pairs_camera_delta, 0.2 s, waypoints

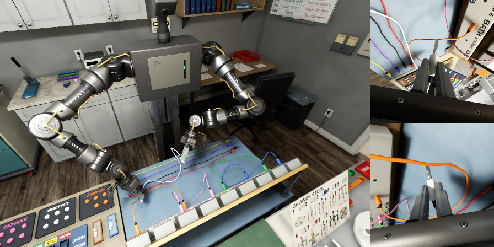R -224 369 875, 46 79 40, -77 14 62, 12. L -12 185 942, -36 93 2, 16 8 -98, 13. Base. Camera 944, -1 -77 -64

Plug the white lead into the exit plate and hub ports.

R: position x=+8 y=-2 z=-10 rotation rx=-0.8 ry=+2.2 rz=-6.6 grip=-12 | L: position x=-47 y=+17 z=-36 rotation rx=-8.4 ry=-0.8 rz=+1.1 grip=-12 | base forward=+0 left=+0 turn_left=+0.0
